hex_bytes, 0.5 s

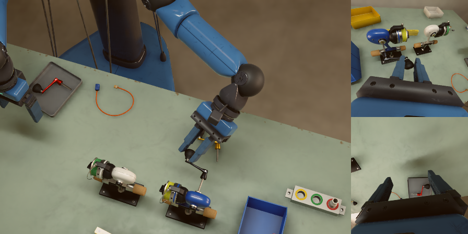R -439 1212 603, 3 99 -10, -89 7 44, 94. L -9 1198 472, -60 59 -54, -69 -5 72, 26. Camera 1343, -3 90 43, 100 4 0

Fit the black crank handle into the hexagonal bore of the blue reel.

80080080080080080000081C7E681C800800800FFF
